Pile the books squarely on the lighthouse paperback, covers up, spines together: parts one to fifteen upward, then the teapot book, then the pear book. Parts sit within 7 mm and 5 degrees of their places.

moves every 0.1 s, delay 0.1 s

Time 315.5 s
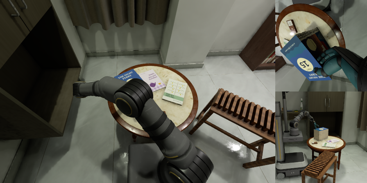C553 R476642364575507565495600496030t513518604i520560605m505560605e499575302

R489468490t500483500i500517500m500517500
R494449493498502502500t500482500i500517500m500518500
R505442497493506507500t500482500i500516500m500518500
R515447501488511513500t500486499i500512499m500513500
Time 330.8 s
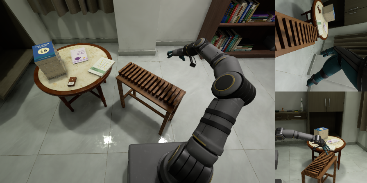C553 R563634417520585549407500538081t513490603i520589604m505590605e573577311

B508429542
B508427543
B508425544
B508423545
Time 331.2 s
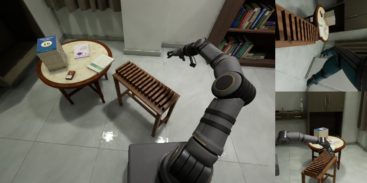C553 R563634417520585549407500538081t513490603i520589604m505590605e573577310

B508422545
B509422546
B509421546
B509421546
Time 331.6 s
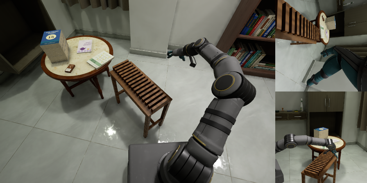C553 R563634418520585549407500538081t513490603i520589604m505590605e570577310

B508421546
B509422546
B509422546
B509422546
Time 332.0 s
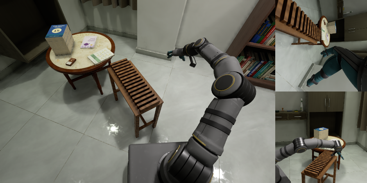C553 R563634418520585549407500538081t513490603i520589604m505590605e570577310

B508424545
B508425544
B508427543
B507429542
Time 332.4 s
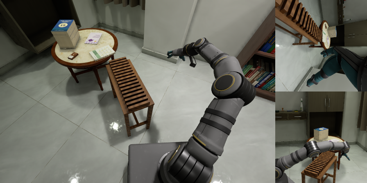C553 R563634417520585549407500538081t513490603i520589604m505590605e573577311

B507431540
B507434538
B507436537
B506439536
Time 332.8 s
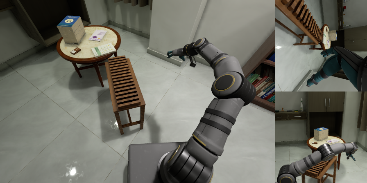C553 R563634417520585549407500538081t513490603i520589604m505590605e573577310

B505442534
B505446532
B505450530
B505453527
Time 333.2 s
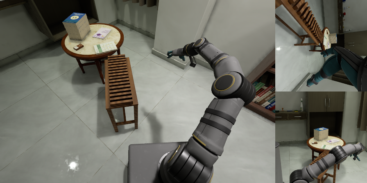C553 R563634417520585549407500538081t513490603i520589604m505590605e573577310

B504457525
B503461523
B503465521
B503470518
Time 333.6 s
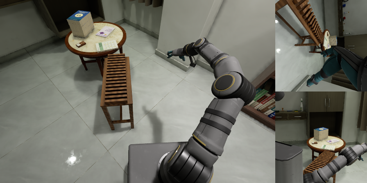C553 R563634417520585549407500538081t513490603i520589604m505590605e571577310

B502474515
B501479512
B501483510
B501488507
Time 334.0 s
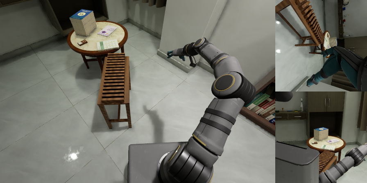C553 R563634417520585549407500538081t513490603i520589604m505590605e573578310

B501492504
hold
B503497502
B508493505
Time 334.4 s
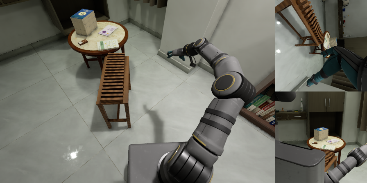C553 R563634418520585549407500538081t513490603i520589604m505590605e573577311

B513487508
B519482511
B524477513
B529472516
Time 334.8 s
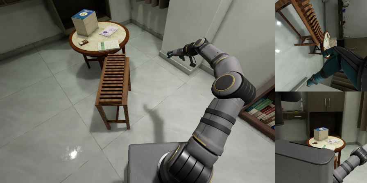C553 R563634418520585549407500538081t513490603i520589604m505590605e572577309

B533468519
B538464522
B542460524
B545457526
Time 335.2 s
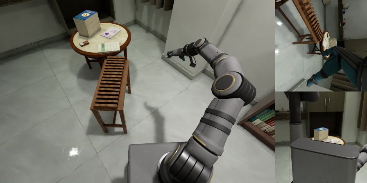C553 R563634417520585549407500538081t513490603i520589604m505590605e573577311

B548455528
B551453529
B553450530
B554449531
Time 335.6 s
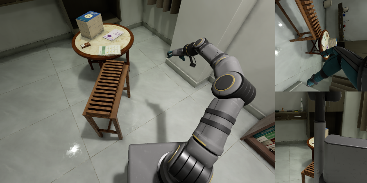C553 R563634417520585549407500538081t513490603i520589604m505590605e573577310

B555448531
B556448531
B556448531
B555449531
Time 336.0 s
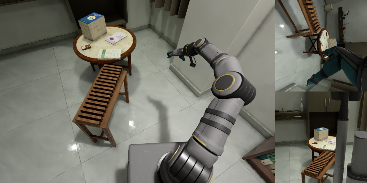C553 R563634417520585549407500538081t513490603i520589604m505590605e573577310

B553450531
B551452530
B549454528
B546456526
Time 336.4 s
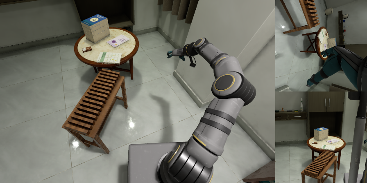C553 R563634417520585549407500538081t513490603i520589604m505590605e573577310

B542459524
B538463522
B534468520
B530472517
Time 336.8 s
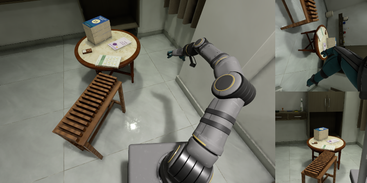C553 R563634417520585549407500538081t513490603i520589604m505590605e573578310

B525476514
B520480511
B515486509
B509491506
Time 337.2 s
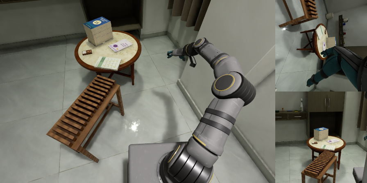C553 R563634417520585549407500538081t513490603i520589604m505590605e572578309

hold
hold
hold
hold
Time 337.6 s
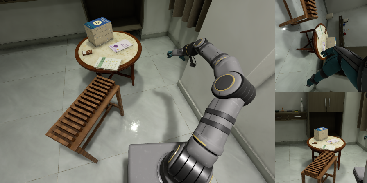C553 R563634417520585549407500538081t513490603i520589604m505590605e573577310

hold
R491499501500498500500
R480499501500496500500
R459499502500492500500
R442499503500489500500
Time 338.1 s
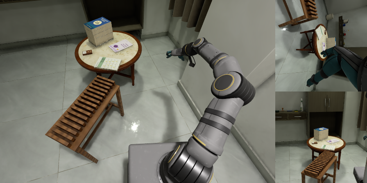C553 R559634418519585550406500535081t513490603i520589604m505590605e571577311

R428499503500487500500
R422499501500486500500
R420498497500485500500
R420498494500485500500
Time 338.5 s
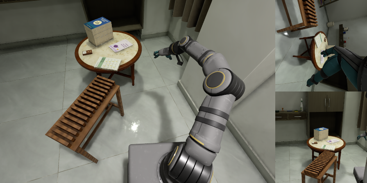C553 R539634419513585552403500523081t513490603i520589604m505590605e566577314

R420498490500484500500
R420498487500485501500
R421498482500485501500
R422499479500485501500
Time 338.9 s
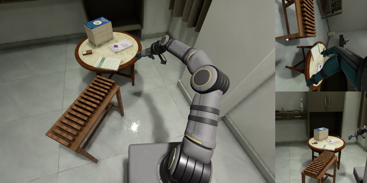C553 R508633415502585553400500503081t513490603i520589604m505590605e555577319

R424499475500484500500
R424498473500484500500
R426498469500485500500
R427498466500485500500
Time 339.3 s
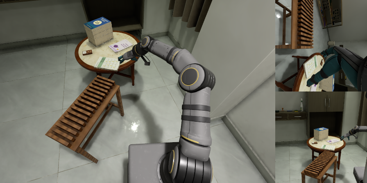C553 R484633408493585553401500487081t513490603i520589604m505590605e547578320

R429498462500485500500
R431498459500484500500
R433498456499484501500
R435498453499485501500
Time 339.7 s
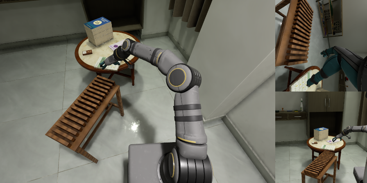C553 R456632394483585551406501467081t513490603i520589604m505590605e535578321

R437498450500485501500
R439498448500485500500
R443498446500485500500
R448498448500486500500
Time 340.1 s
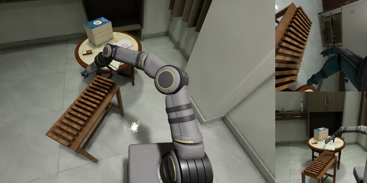C553 R437632379475585547412500453081t513490603i520589604m505590605e528578320

R460498458500489500500
R472498470500492500500
R485499484
hold
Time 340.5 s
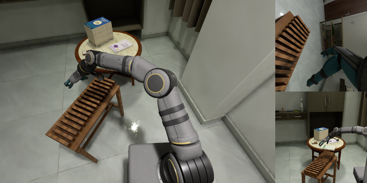C553 R422632364469585543419501441081t513490603i520589604m505590605e520579318

hold
R501499500
hold
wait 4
R501499500
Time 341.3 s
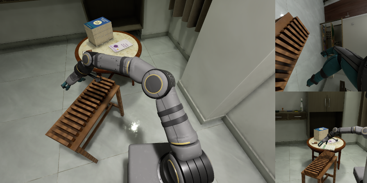C553 R420632362469585542420500440081t513490603i520589604m505590605e519579318

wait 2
B501500500
B506499500
B513498500
B520497499
R501499501 B526497499
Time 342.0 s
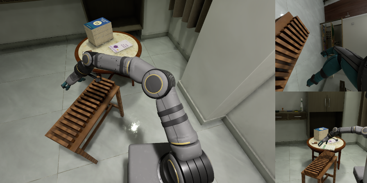C553 R420632362469585543420501440081t513490603i520589604m505590605e519579318

B533496499
B539495499
B545494498
B550494498
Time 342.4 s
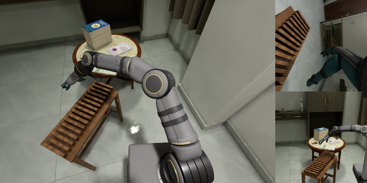C553 R420631362469585543420501440081t513490603i520589604m505590605e519579318

B555493498
B560493498
B564492497
B568491497
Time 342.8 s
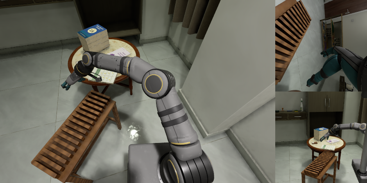C553 R420631362469585543420501440081t513490603i520589604m505590605e519579318

B571491498
B573491498
B574491497
B576490497
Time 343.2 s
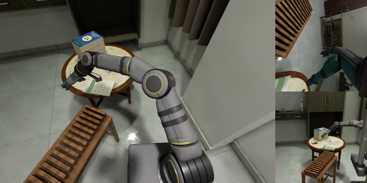C553 R420632362469585543420501440081t513490603i520589604m505590605e519579321

B577490497
B576490497
B575490497
B574491498
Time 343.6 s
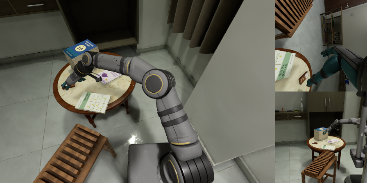C553 R420632362469585542420500440081t513490603i520589604m505590605e519579321

B572491498
B569491497
B566491497
R501499500 B563492498
